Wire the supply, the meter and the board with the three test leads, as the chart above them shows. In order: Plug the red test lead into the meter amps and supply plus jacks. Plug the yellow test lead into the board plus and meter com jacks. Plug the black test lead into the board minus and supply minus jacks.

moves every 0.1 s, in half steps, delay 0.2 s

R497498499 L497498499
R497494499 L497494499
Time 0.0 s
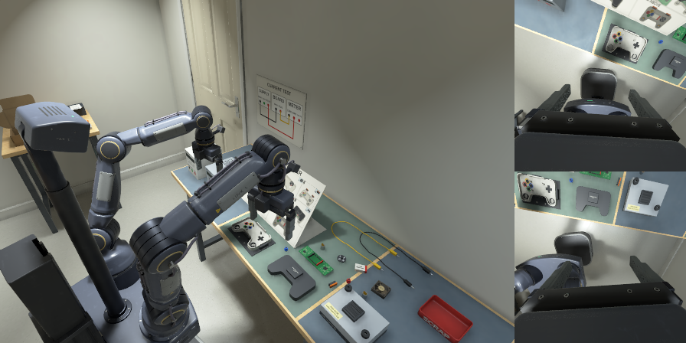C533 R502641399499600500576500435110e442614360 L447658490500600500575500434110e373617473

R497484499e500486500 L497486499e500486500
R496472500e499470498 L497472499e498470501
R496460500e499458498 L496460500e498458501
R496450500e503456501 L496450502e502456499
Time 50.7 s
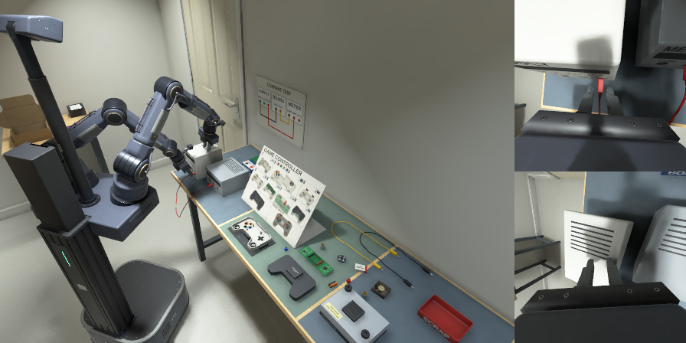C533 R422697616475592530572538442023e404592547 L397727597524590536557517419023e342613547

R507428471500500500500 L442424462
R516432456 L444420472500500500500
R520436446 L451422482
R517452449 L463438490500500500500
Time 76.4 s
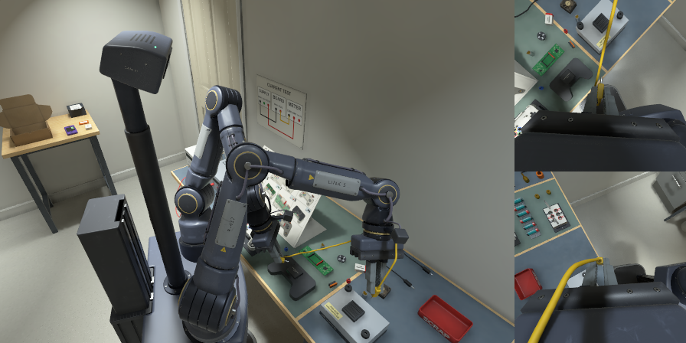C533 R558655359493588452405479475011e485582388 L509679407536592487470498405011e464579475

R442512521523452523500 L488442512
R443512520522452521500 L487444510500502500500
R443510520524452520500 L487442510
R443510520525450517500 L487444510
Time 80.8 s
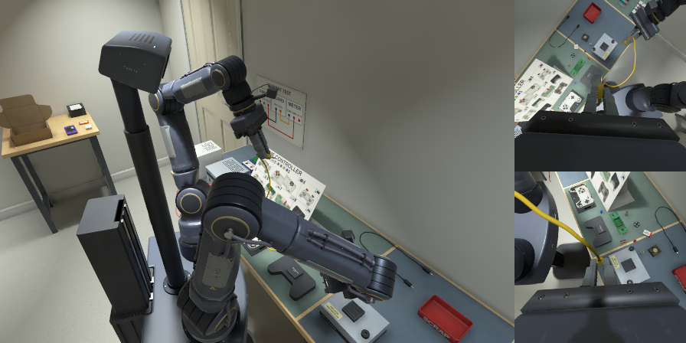C533 R541666377484579559597500526011e485576344 L500601426537591484461500408011e423578481

hold
hold
hold
hold
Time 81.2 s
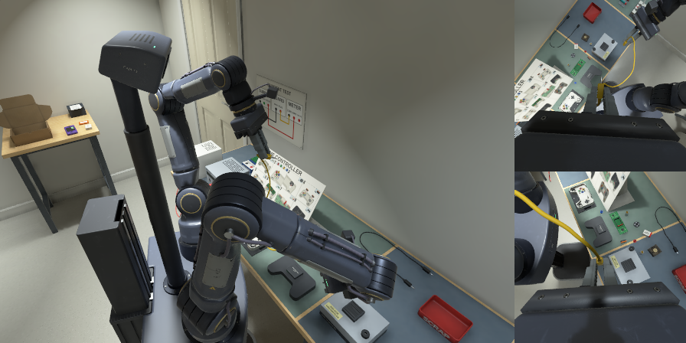C533 R541666377484579559597500526011e485576344 L500601426537591484461500408011e423578481

B500501501
B501506506
B502514515
B502522523
B503530531
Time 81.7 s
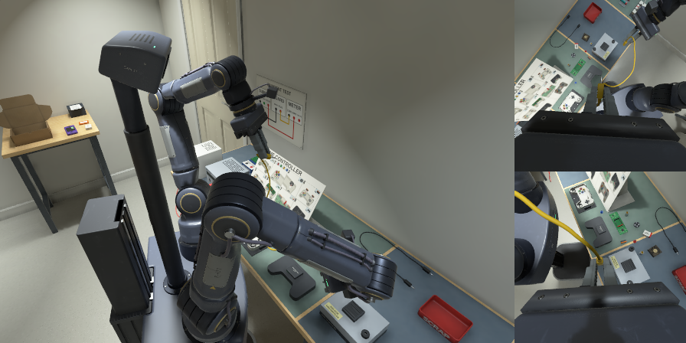C533 R541666381483579559596500528011e486576348 L499601429537592485462500407011e421578483

B503537538
B504544546
B504551553
R497498503 B504556558
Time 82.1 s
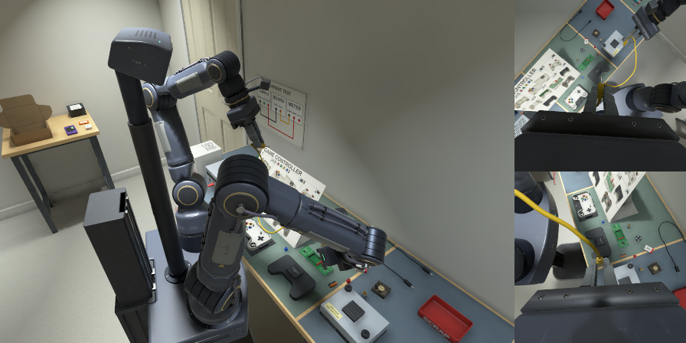C533 R540666404478579557593500537011e488576369 L494601447539592488471500404011e409578496

B504561563
B504563566
B504567570
B504570573
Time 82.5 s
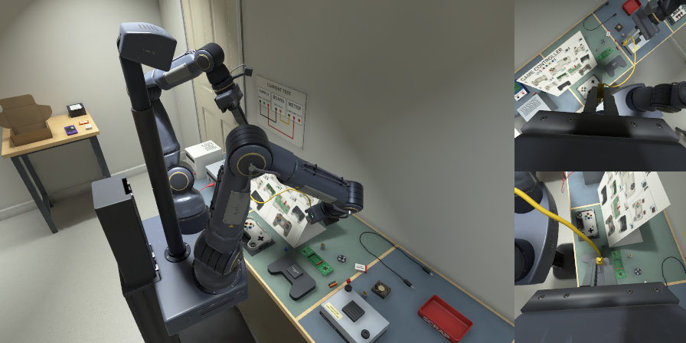C533 R533666446468579552585500553011e488576404 L480601481540591495488500401011e386578514

B504571574
B504572575
B504571574
B504570573
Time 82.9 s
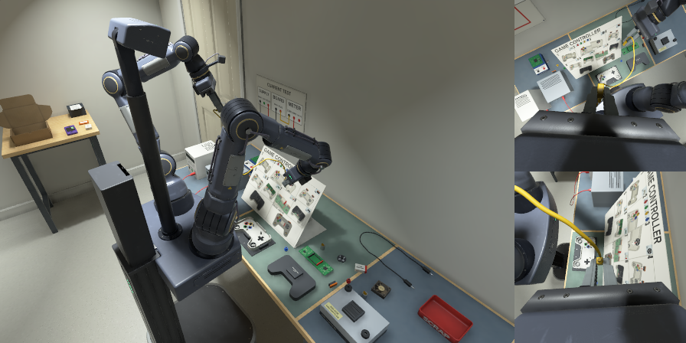C533 R514666496457579543571500570011e479576445 L454601519540591504510500401011e356578530

B503568571
B503567570
B504561564
B504559561
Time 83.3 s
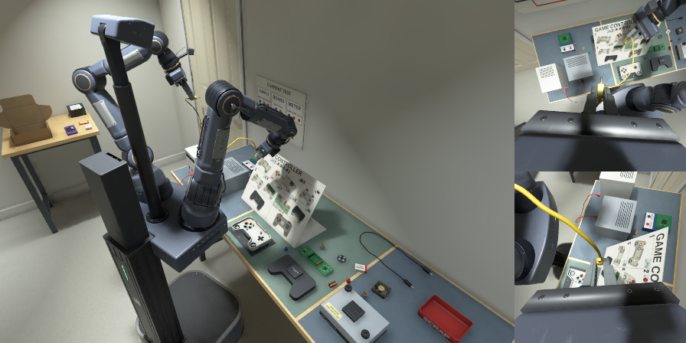C533 R485666540449579533555500584011e462576481 L421601549539591512532500405011e323578539

B504552554
B504546548
R504498494503500501500 B504540543
B503532534
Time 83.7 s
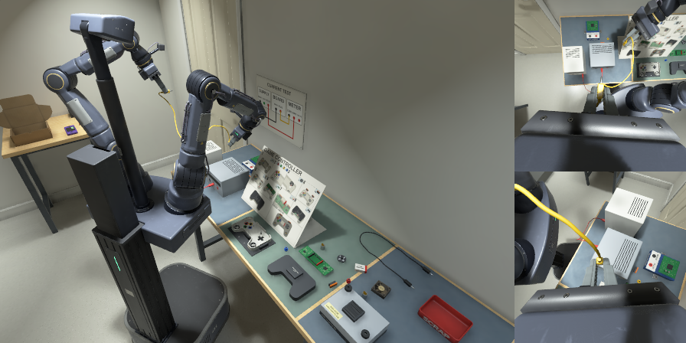C533 R454666569444579524539500592011e444576507 L391601567536591519548499412011e297578541

R503500497 B502526527
B502518518
B501510511
hold
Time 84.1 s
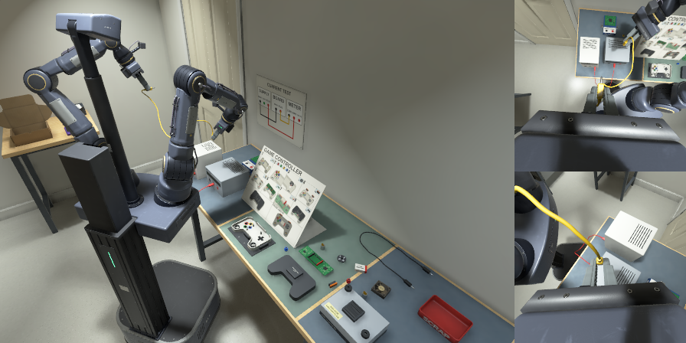C533 R436666583442579519530499595011e433576519 L373601575534591522556499417011e284578540

hold
hold
hold
hold
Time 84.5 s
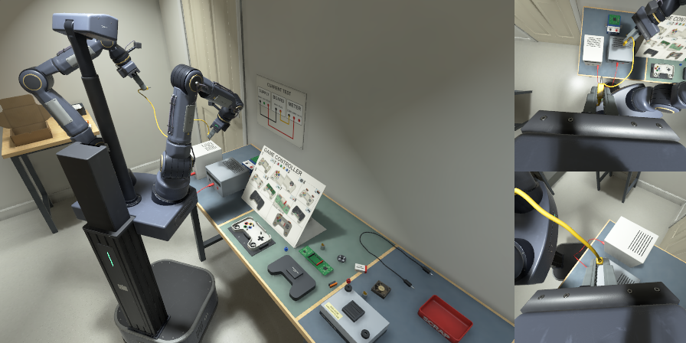C533 R434666585441579518529499596011e432576520 L371601576533591523557500418011e283578540

hold
hold
hold
hold
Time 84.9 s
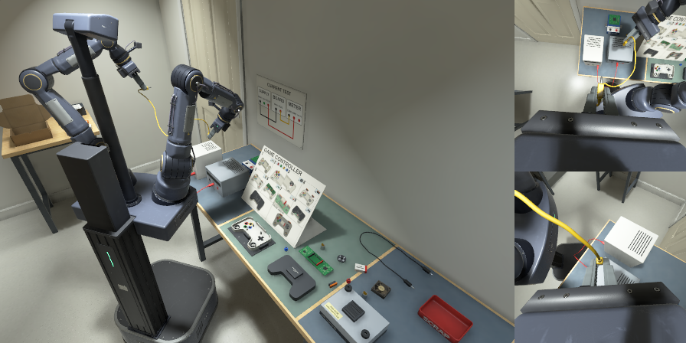C533 R434666585441579518529499596011e432576520 L371601576533591523557500418011e283578540

hold
hold
hold
R499500498 L499500498
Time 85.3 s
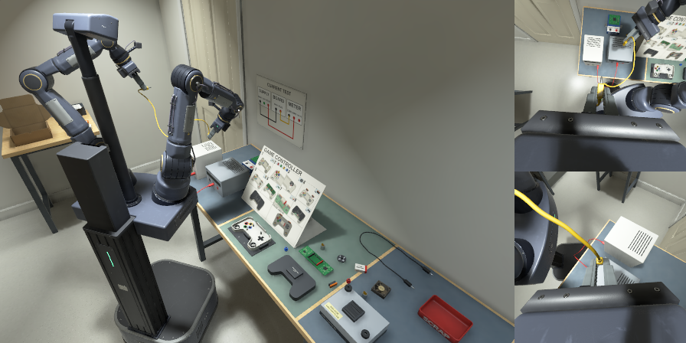C533 R434666585441579518529499596011e432576520 L371601576533591523557500418011e283578540

R503504503 L501508497
R509512507 L504524498
R524526516 L512552502
R537538525 L520578502
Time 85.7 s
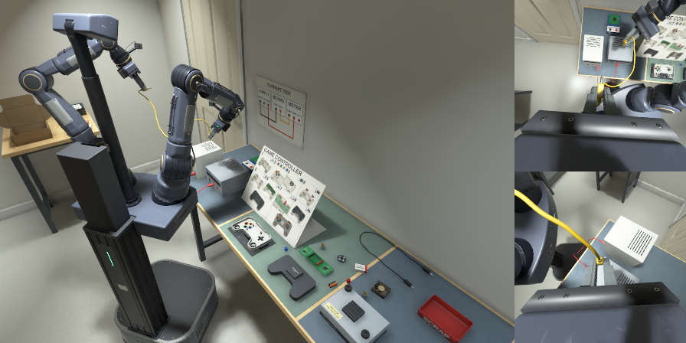C533 R435667586441579518529499596011e432576522 L372603576533591523557500418011e283578539

R546550535 L526596504
R552556539499500498500 L528610503
R554558540 L528614503
R552558539 L529612503500502500500
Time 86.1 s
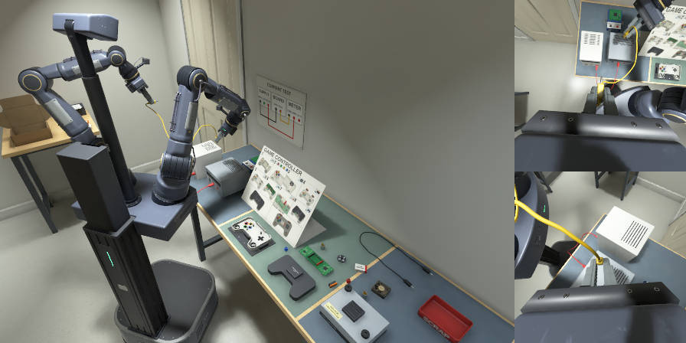C533 R445677593441579518529500596011e435582540 L377623577533592523557500418011e283578540

R552560539501502497500e527554573 L529614503
R552558539e527556567 L529614503
R552558540 L529616501
R554558540 L529614501
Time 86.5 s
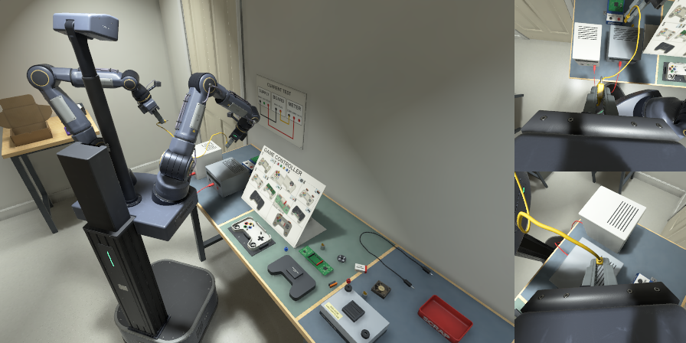C533 R456690601442580518529500596011e441593555 L383648578533592523556500417011e289577550

R554558540 L529614503
R551556537499500498500 L529610503500500500500
R548556536 L529612503
R547556534 L528608503500500500500
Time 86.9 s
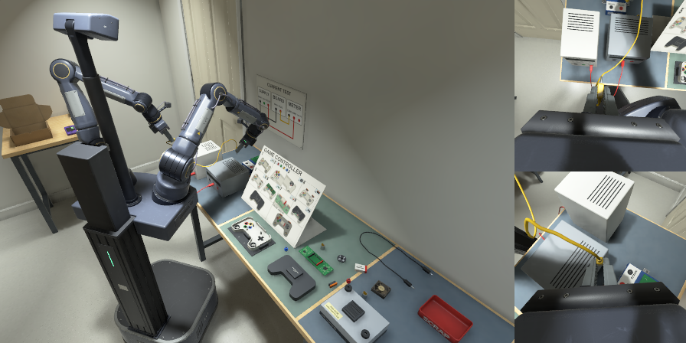C533 R469704611443580517529500596011e450608565 L391676579533592522556500417011e304578567

R543554525e528570525 L525600502
R537550515501502497500 L520592502
R529544507 L519582503
R524540500 L519574503500500500500e581536530
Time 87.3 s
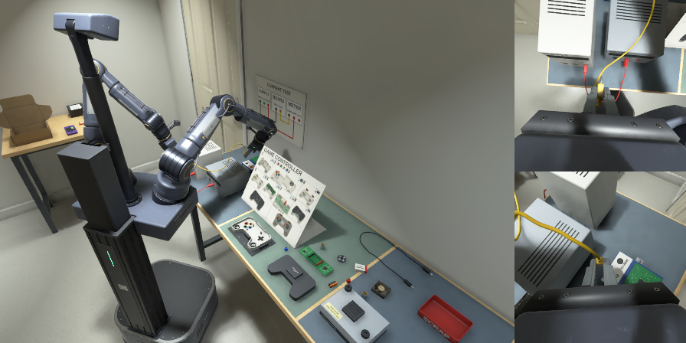C533 R477715616443580517529500596011e456623570 L396695580533592522556500417011e326582578

R521538498 L517570504e573542532
R517532499 L512558503e558540529
R511522500 L509538500
R506512498 L504522500
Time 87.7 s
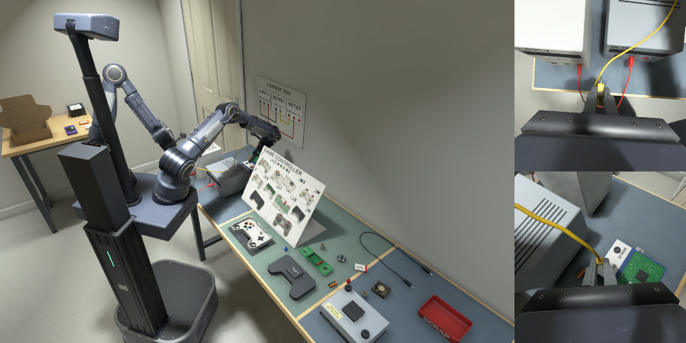C533 R483724616443581518530500596011e461631571 L400711580533592521556499417011e342590584

L500508500
hold
hold
hold
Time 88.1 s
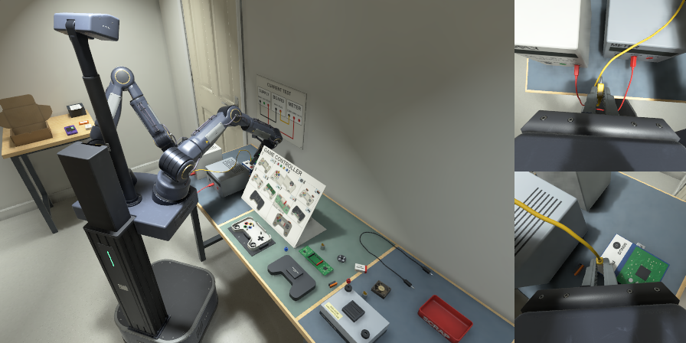C533 R483725616444581518530500596011e461633571 L401713581533592522556499417011e344592586

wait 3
R496498500
hold
hold
R497496499
hold
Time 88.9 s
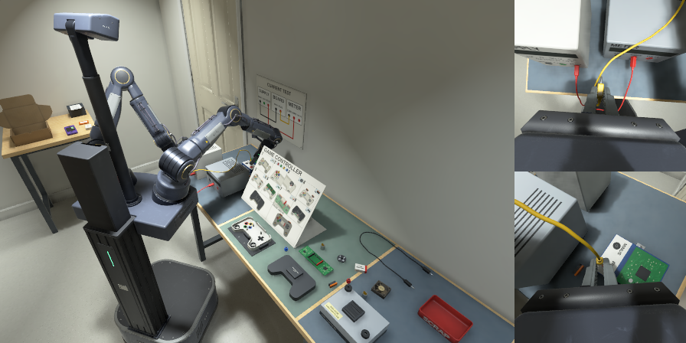C533 R483725616444581518530500596011e461633571 L401713581533592522556500417011e344592586

hold
R499498503
R500498509
R500498511
R500498509
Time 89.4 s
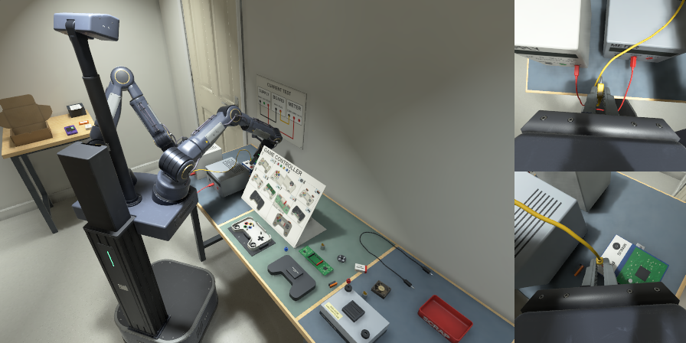C533 R483725617444581518530500596011e461634571 L401713580533592522556500417011e344592586

R500498504
hold
hold
hold
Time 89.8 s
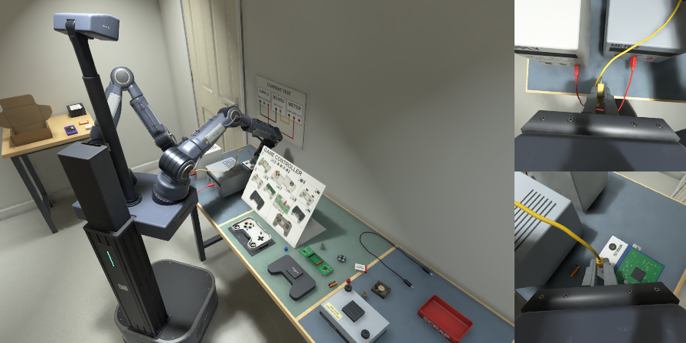C533 R484725619444581518530500596011e462635571 L401713581533592522556500417011e344592586

hold
R497502499
R499506498497500499500
R500510496
R500512496499500498500
R499512498
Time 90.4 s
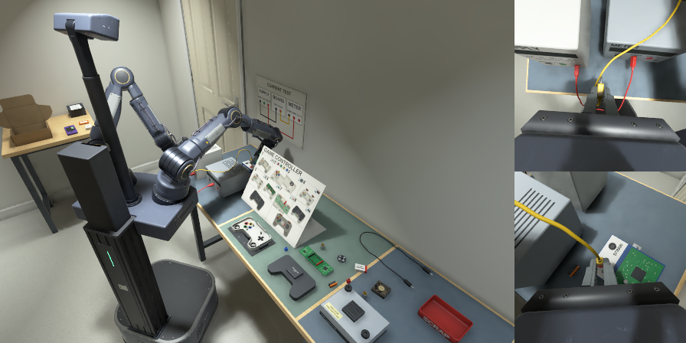C533 R484726619444581517530501596011e462636572 L401713581533592522556500417011e344592586

R497512499
R497514499
R499514498
R501510497
